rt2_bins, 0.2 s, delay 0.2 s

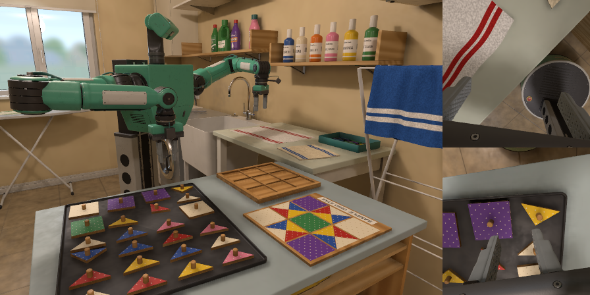R 365 -328 133, 0 0 -100, 48 88 0, 40. L 405 411 222, 0 0 -100, 0 -100 0, 110. Base. Camera 1021 -1093 439, -48 84 -26, 87 50 -1

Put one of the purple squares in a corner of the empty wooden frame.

0 122 117 115 128 129 121 162 128 128 128 128 128 128 0 128 128 128
